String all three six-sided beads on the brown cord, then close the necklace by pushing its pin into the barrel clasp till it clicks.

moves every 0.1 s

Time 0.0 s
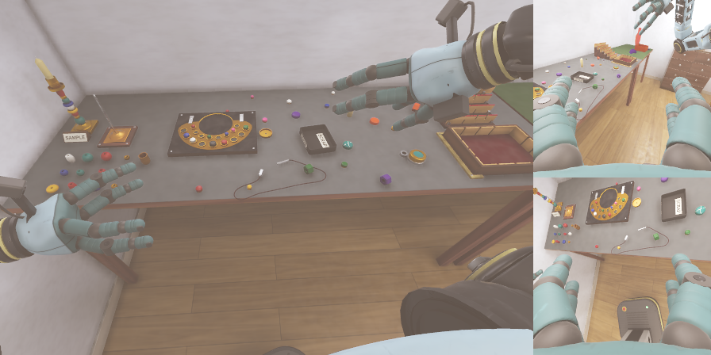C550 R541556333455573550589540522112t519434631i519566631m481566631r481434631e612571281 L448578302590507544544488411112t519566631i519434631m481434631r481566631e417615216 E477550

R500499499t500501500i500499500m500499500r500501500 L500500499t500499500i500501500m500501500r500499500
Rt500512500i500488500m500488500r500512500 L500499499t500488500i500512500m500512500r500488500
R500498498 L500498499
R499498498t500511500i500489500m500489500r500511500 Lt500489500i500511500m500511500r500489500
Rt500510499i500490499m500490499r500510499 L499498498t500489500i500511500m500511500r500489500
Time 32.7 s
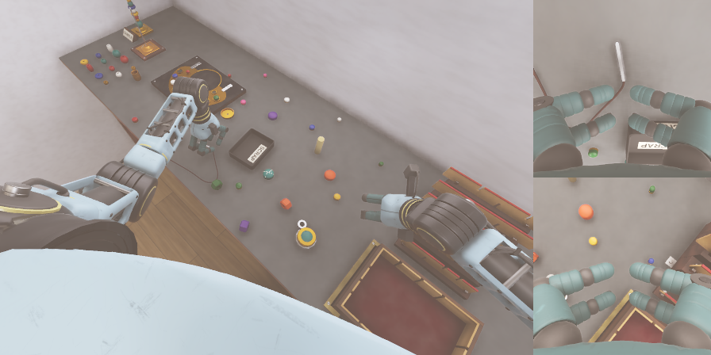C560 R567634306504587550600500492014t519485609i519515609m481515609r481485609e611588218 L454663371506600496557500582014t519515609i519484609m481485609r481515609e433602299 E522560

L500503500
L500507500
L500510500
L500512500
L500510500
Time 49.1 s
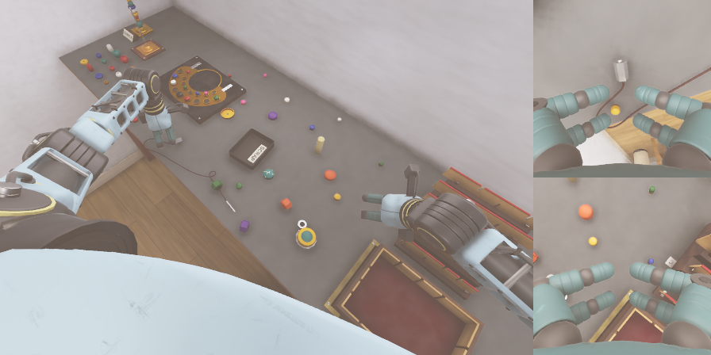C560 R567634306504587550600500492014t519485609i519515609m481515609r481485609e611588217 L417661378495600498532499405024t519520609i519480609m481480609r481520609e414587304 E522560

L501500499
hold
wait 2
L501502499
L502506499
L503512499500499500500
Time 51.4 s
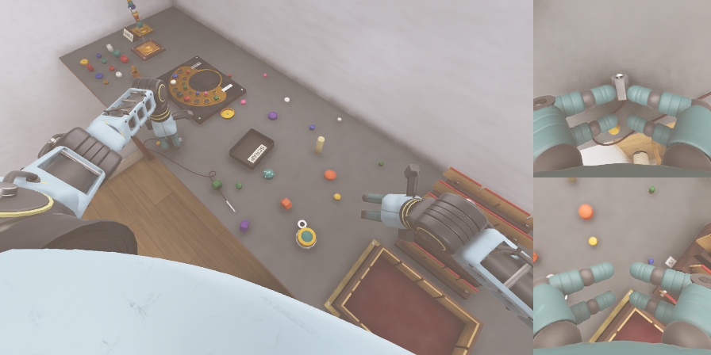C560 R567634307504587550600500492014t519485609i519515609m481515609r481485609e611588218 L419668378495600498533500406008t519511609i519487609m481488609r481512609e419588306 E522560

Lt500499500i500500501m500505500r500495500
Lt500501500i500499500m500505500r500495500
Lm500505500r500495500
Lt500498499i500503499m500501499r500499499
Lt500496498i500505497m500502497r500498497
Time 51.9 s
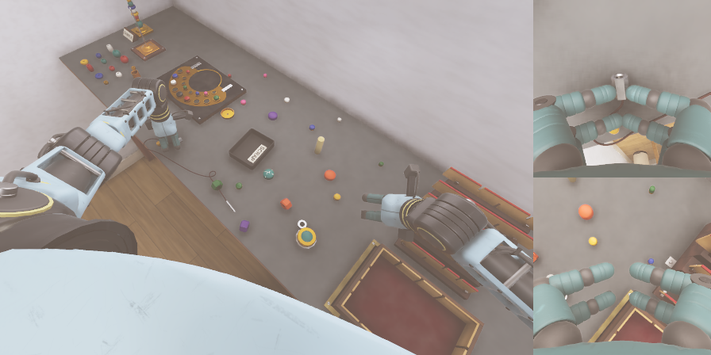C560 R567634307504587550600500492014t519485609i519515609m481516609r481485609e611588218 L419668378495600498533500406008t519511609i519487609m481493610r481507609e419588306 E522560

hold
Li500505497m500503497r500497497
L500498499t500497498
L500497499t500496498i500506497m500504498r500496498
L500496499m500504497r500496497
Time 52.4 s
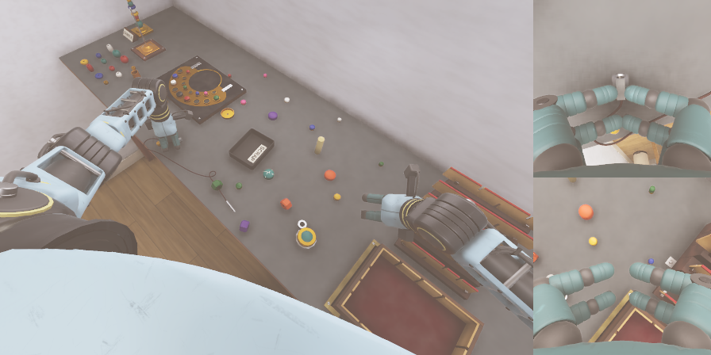C560 R567634306504587550600500492014t519485609i519515609m481515609r481485609e611588218 L419668378495600498533500406006t519510609i519488608m481494608r481506608e419588306 E522560

L500496499
Lt500495496i500508495m500505496r500495496
hold
Lt500494496i500509495m500506496r500494496
Lt500494496i500509494m500507496r500493496
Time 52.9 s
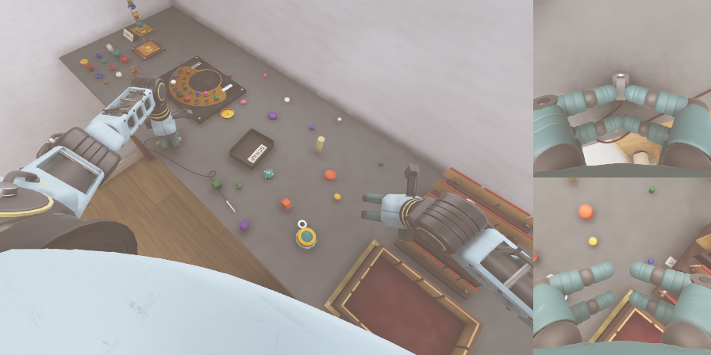C560 R567634306504587550600500492014t519485609i519515609m481515609r481485609e611588218 L418667378495600498533500406005t519509609i519488609m481494607r481506607e419588306 E522560

hold
Lt500493495i500510493m500507495r500493495
L501498498
L501493498
L500486498
L499474499
L498461498
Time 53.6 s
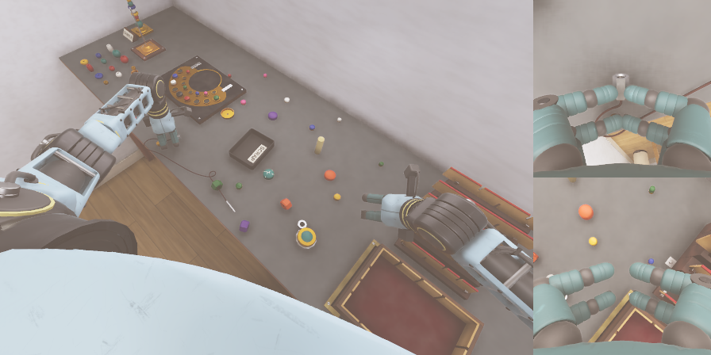C560 R567634306504587550600500492014t519485609i519515609m481515609r481485609e611588217 L419665378495600498533500406005t519509609i519488609m481495608r481506608e416588305 E522560

L495448496501501499500
L491440492500503499500
L493438483500506498500
L502445475500508498500e465480482
L521471468500508498500
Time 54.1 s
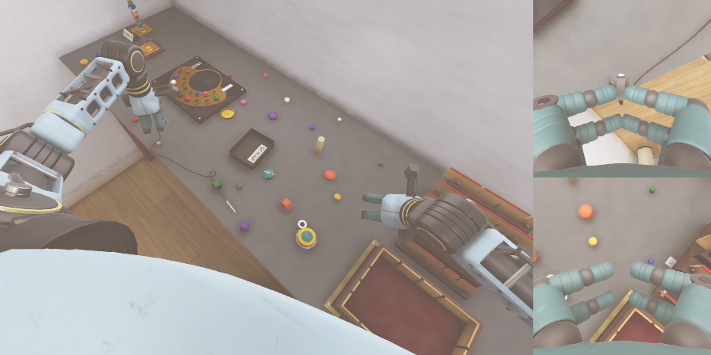C560 R567634306504587550600500492014t519485609i519515609m481515609r481485609e611588217 L417640373496600500527501404005t519509609i519488609m481495608r481506608e402582299 E522560

L539501465499508498500
L549528467499507498500
L551542473499506498500
L546548479500505498500
L540547484500504498500
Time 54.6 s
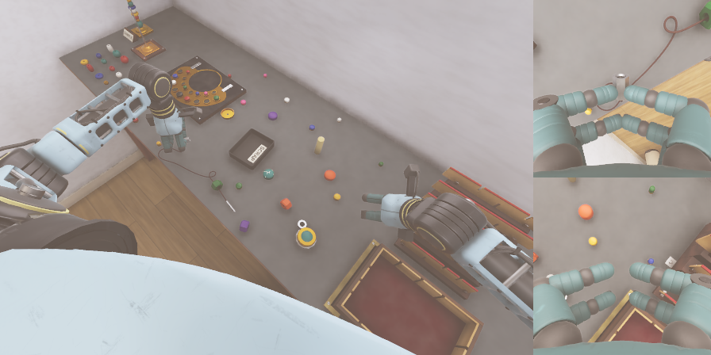C560 R567634307504587550600500492014t519485609i519515609m481515609r481485609e611589218 L435649361498600500517500401005t519509609i519488609m481495608r481506608e402587293 E522560

L532542488500503498500
L525537491500503498500
L516530493501502499500
L509524495
L504517498
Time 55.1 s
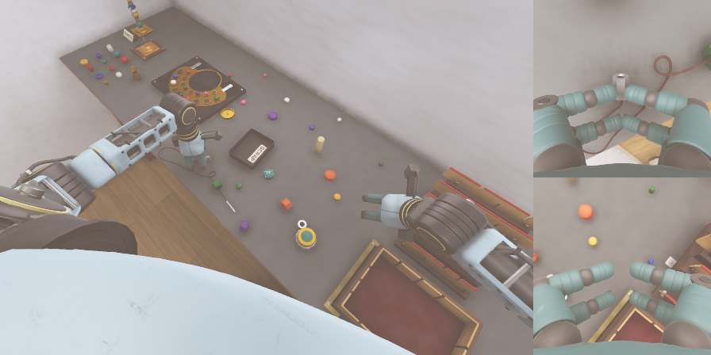C560 R567634307504587550600500492014t519485609i519515609m481515609r481485609e611589218 L445665358500600500514500401005t519509609i519488609m481495608r481506608e409594292 E522560

L501511499
L500505499
hold
hold
hold
Lt500495497i500508495m500506496r500494496
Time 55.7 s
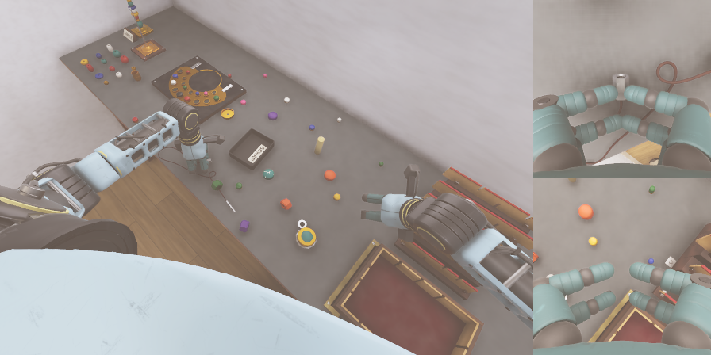C560 R567634307504587550600500492014t519485609i519515609m481515609r481485609e611589218 L446668358500600500514500401005t519509609i519488609m481495608r481506608e410595292 E522560

Lt500498499i500503499m500502499r500498499
Lt500501500i500499500m500499500r500501500
Lt500503500i500496500m500497500r500503500
Lt500505500i500495500m500495500r500505500
Lt500511499i500489499m500488500r500512500
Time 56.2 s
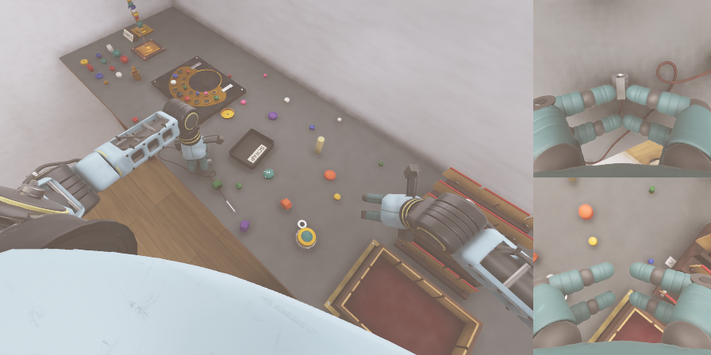C560 R567634307504587550600500492014t519485609i519515609m481515609r481485609e611589218 L446668358500600500514500401009t519511609i519486609m481492608r481508608e410595292 E522560

Lt500508500i500493500r500511501
Li500497500m500491501
hold
Lr500502500
L500499499
L500495499
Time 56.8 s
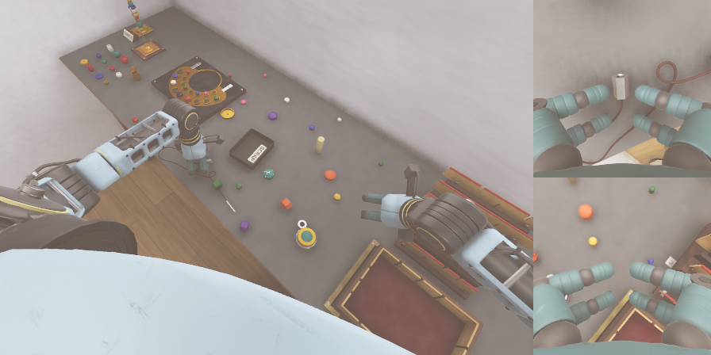C560 R567634307504587550600500492014t519485609i519515609m481515609r481485609e611589218 L446668358500600500514500401024t519520609i519480609m481481609r481519609e410595292 E522560

L500488499
L501477498500502500500
L504469493500506500500
L514471478501520501500
L525479462501536502500
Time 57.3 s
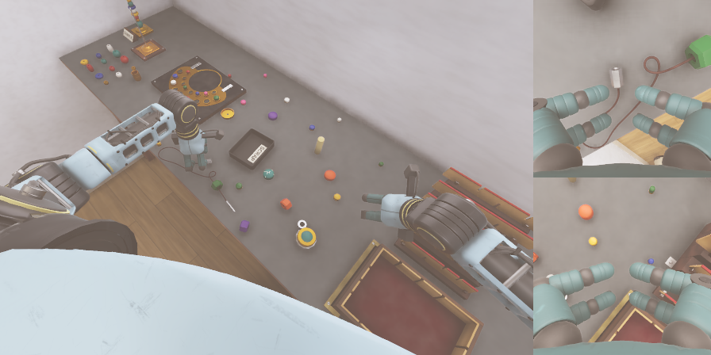C560 R567634307504587550600500492014t519485609i519515609m481515609r481485609e611589218 L447659355500600501505501400024t519520609i519480609m481480609r481520609e406592291 E522560

L533488449501547503500
L537494444501552503500
L536500444501551504500
L533506449500547504500
L524514462500535503500
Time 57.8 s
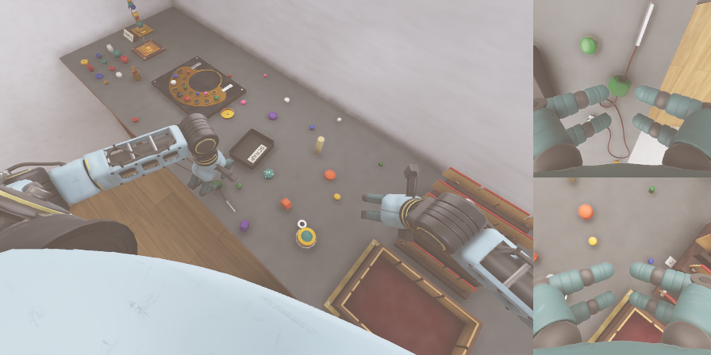C560 R567634307504587550600500492014t519485609i519515609m481515609r481485609e611589218 L461656336496600505443502418024t519520609i519480609m481480609r481520609e401591289 E522560

L516520476499522501500
L507520488499511500500
L503515495
L500509498
hold
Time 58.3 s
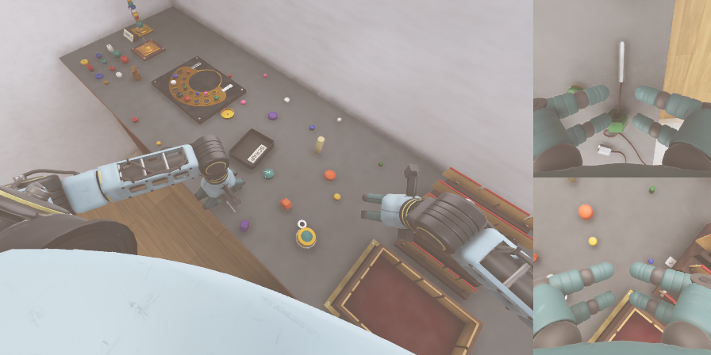C560 R567634307504587550600500492014t519485609i519515609m481515609r481485609e611589218 L466664327496600505423500436024t519520609i519480609m481480609r481520609e403593287 E522560

hold
hold
L500503499
L501506499500501500500
L501510499
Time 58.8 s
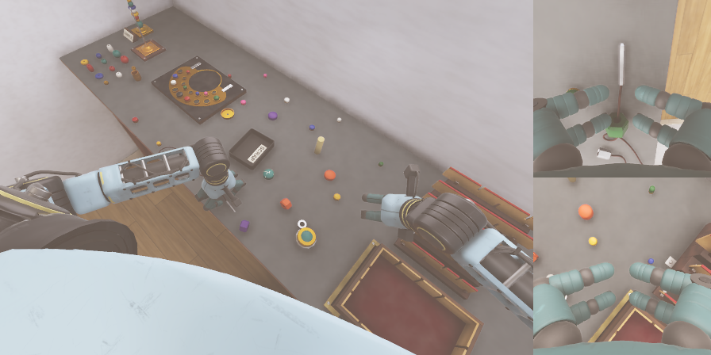C560 R567634307504587550600500492014t519485609i519515609m481515609r481485609e611589218 L466666327496600505423500437024t519520609i519480609m481480609r481520609e404594287 E522560

L501511499500502500500
L501510498
L500507499
L500503499
hold
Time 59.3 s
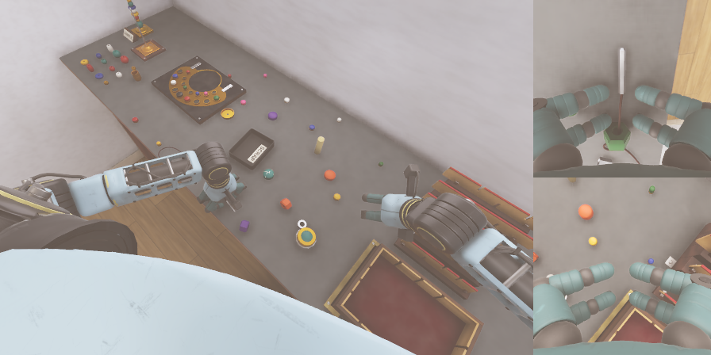C560 R567634307504587550600500492014t519485609i519515609m481515609r481485609e611589218 L466669327496600505422500438024t519520609i519480609m481480609r481520609e405595287 E522560

hold
Lt500495500i500505500m500505500r500495500
hold
Lt500495500i500505500m500505500r500495500
Lt500495500i500505500m500505500r500495500
Lt500495500i500505500m500505500r500495500
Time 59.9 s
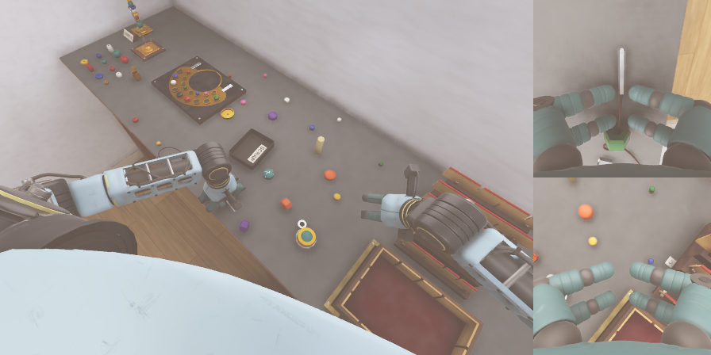C560 R567634307504587550600500492014t519485609i519515609m481515609r481485609e611589218 L466669327496600505422500438011t519513609i519486609m481486609r481514609e405595287 E522560

Lt500495500i500505500m500505500r500495500
Lt500495500i500505500m500505500r500495500
Lt500495500i500505500m500505500r500495500
Lt500495500i500505500m500505500r500495500
Lt500495500i500505500m500505500r500495500
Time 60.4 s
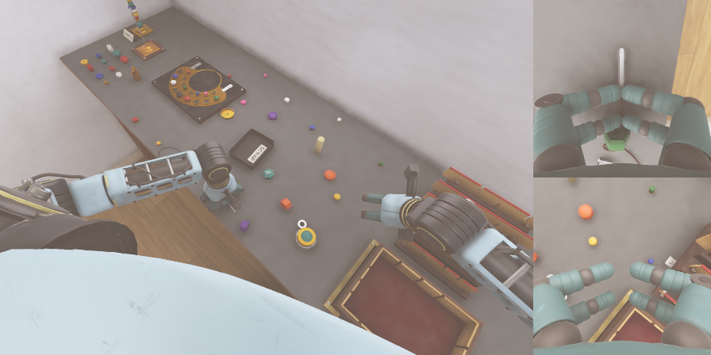C560 R567634307504587550600500492014t519485609i519515609m481515609r481485609e611589218 L466669327496600505422500438000t519506609i519492609m481493610r481507609e405595287 E522560

Lt500501500i500499500m500505500r500495500
Li500499499m500506499r500494499
Li500499499m500507498
Lt500498499i500503499m500503497r500497497
Lt500496498i500505497m500505494r500495495
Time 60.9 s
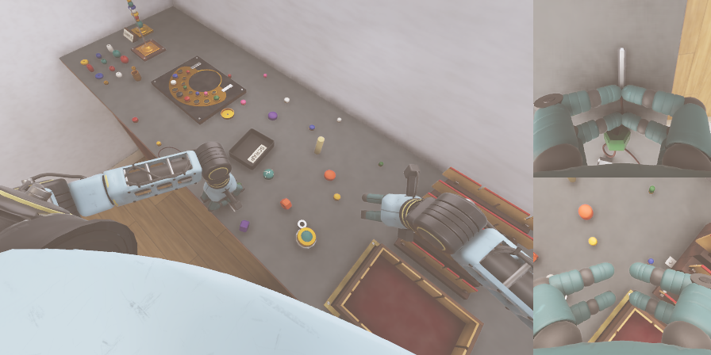C560 R567634307504587550600500492014t519485609i519515609m481516609r481485609e611589218 L466669327496600505422500438000t519507609i519492609m481494612r481507611e405595287 E522560

Lm500506494
hold
Lt500497498i500505497r500494495
Lm500507495
L500499499t500496497i500506496m500507494
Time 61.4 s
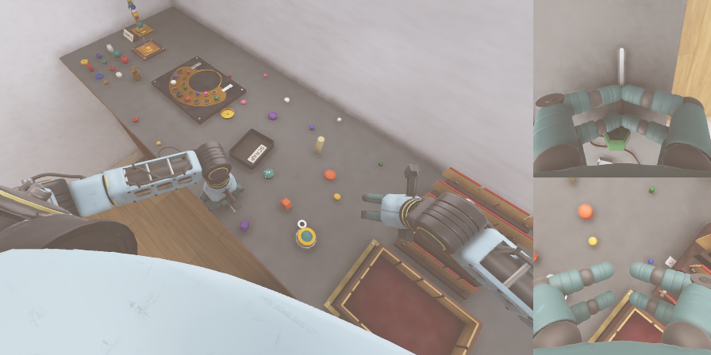C560 R567634307504587550600500492014t519485609i519515609m481515609r481485609e611589218 L466669327496600505422500438000t519506609i519493609m481494610r481506610e405595287 E522560

L499497498500499500500r500493495
L498494494500495500500
L496492488500488499500
L493492473499473497500
L491494461498460496500
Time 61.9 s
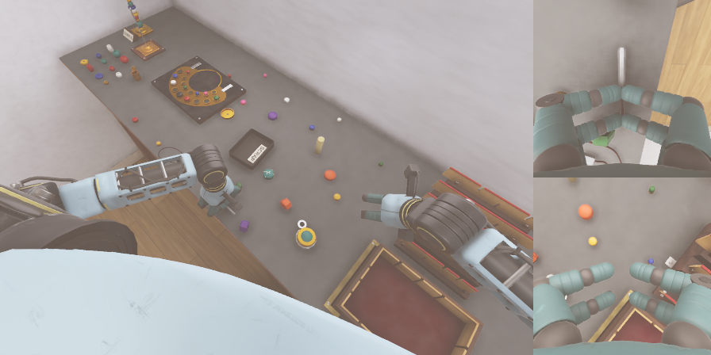C560 R567634307504587550600500492014t519485609i519515609m481515609r481485609e610589218 L465667323496600504431501427000t519506609i519493609m481494610r481506610e402594285 E522560

L493497458497459496500
L498499465497467497500e490499483
L504501477498480498500
L506502488
L505502496
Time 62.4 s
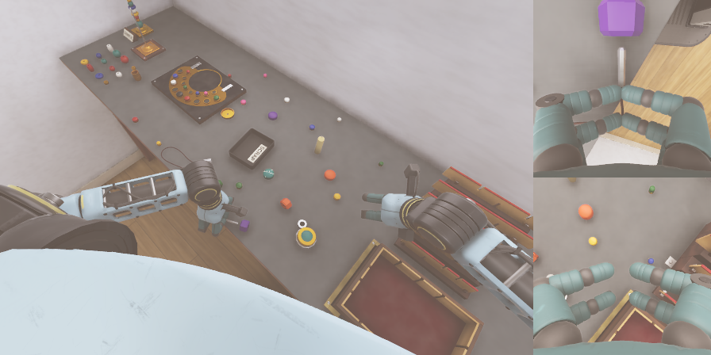C560 R567634307504587550600500492014t519485609i519515609m481515609r481485609e611589218 L465667310500600500469500405000t519506609i519493609m481494610r481506610e398594278 E522560

hold
hold
L500499499
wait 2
L501500499
L503500498
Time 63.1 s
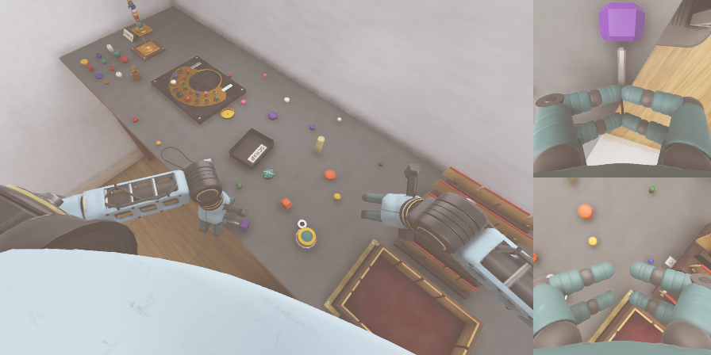C560 R567634307504587550600500492014t519485609i519515609m481515609r481485609e611589218 L466667310500600500469500405000t519506609i519493609m481494610r481506610e399594278 E522560

L507500497
L511499495
L515499494
L517499493
L516500494
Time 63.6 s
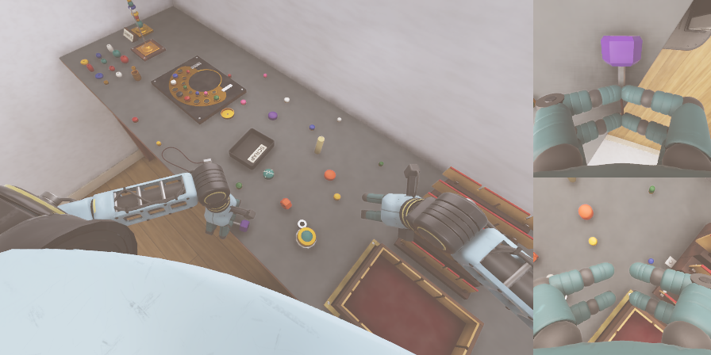C560 R567634307504587550600500492014t519485609i519515609m481515609r481485609e611589218 L471667308500600500469500405000t519506609i519493609m481494610r481506610e402598277 E522560

L513500495
L509500496
L505500497
hold
hold
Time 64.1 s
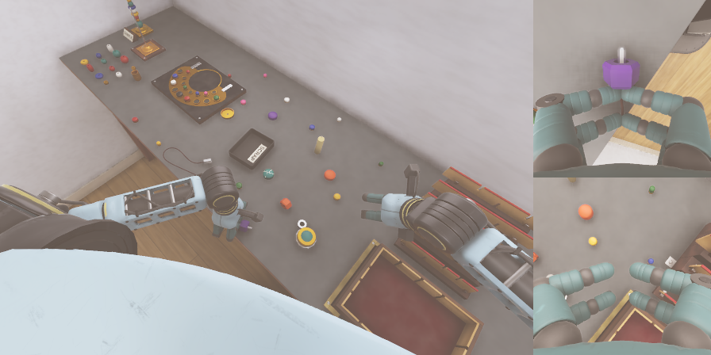C560 R567634307504587550600500492014t519485609i519515609m481515609r481485609e611589218 L475667307500600500469500405000t519506609i519493609m481494610r481506610e405600277 E522560

hold
Lt500496498m500507495
Lt500499498i500503497m500503496r500497496
Lt500505499i500497499m500497498r500503498
Lt500508500i500493500m500492499r500508499
Lt500508501i500492501m500492500r500508500
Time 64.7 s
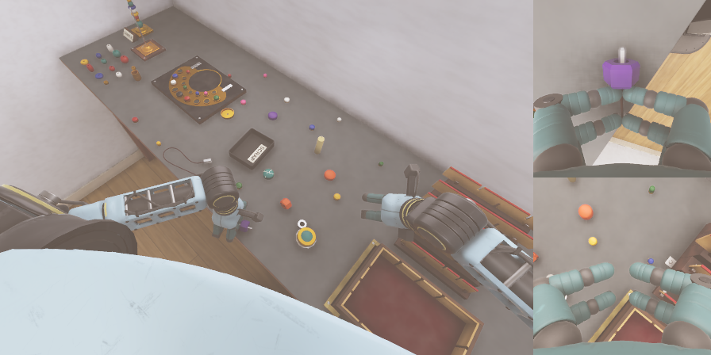C560 R567634307504587550600500492014t519485609i519515609m481515609r481485609e611589218 L475667307500600500469500405003t519510608i519491608m481491609r481509608e405600277 E522560

hold
hold
Li500499500
L500499500
L500494500
L501489499
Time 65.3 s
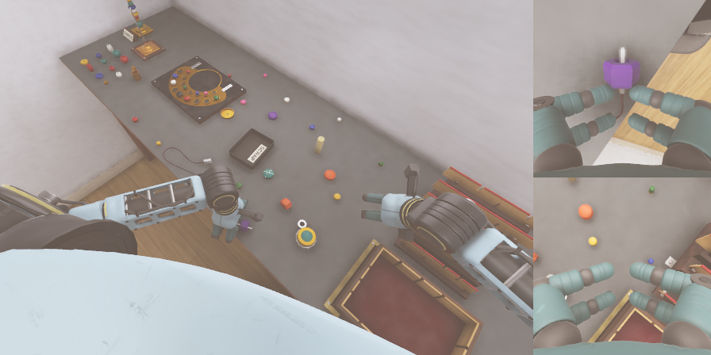C560 R567634307504587550600500492014t519485609i519515609m481515609r481485609e611589218 L475667307500600500469500405014t519515609i519485609m481485609r481515609e405600277 E522560

L511484495
L524483491
L541488486
L550496483
L542508486
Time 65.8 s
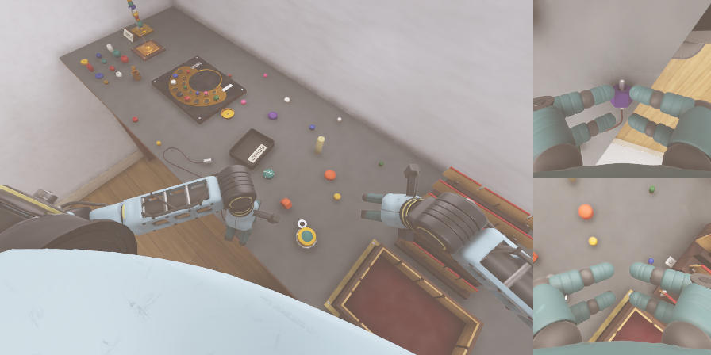C560 R567634307504587550600500492014t519485609i519515609m481515609r481485609e611589218 L484661304500600500469500405014t519515609i519485609m481485609r481515609e414606278 E522560

L525517491
R499499499 L509519496
L501515498
hold
L499503499
